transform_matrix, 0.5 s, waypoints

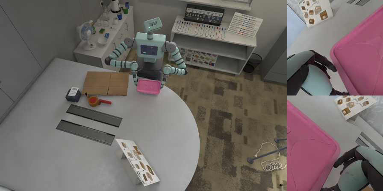R 406 -80 1144, 1 16 -99, 100 0 1, 33, tips 12 8 104, 13 70 105, 5 37 62. L 406 186 1144, 0 -17 -99, -100 0 0, 32, tips 12 -9 104, 13 -71 105, 5 -37 62. Base. Camera 1660 230 2758, -56 -11 -82, -16 99 -2
right matrix: -0.001 1.000 0.008 0.406 0.987 -0.001 0.162 -0.080 0.162 0.008 -0.987 1.144; gripper: 0.033; thumb: 0.012 0.008 0.104; index: 0.013 0.070 0.105; middle: 0.005 0.037 0.062
left matrix: 0.004 -1.000 0.001 0.406 -0.986 -0.004 -0.165 0.186 0.165 0.000 -0.986 1.144; gripper: 0.032; thumb: 0.012 -0.009 0.104; index: 0.013 -0.071 0.105; middle: 0.005 -0.037 0.062
base: 0.000 0.000 0.000

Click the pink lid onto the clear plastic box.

right matrix: -0.002 1.000 0.003 0.413 0.995 0.002 0.096 -0.087 0.096 0.004 -0.995 1.164; thumb: 0.020 0.008 0.104; index: 0.014 0.070 0.105; middle: 0.005 0.037 0.061
left matrix: 0.001 -1.000 -0.003 0.413 -0.994 -0.001 -0.106 0.191 0.106 0.003 -0.994 1.164; gripper: 0.033; thumb: 0.021 -0.008 0.105; index: 0.014 -0.070 0.105
base: 0.000 -0.001 0.000
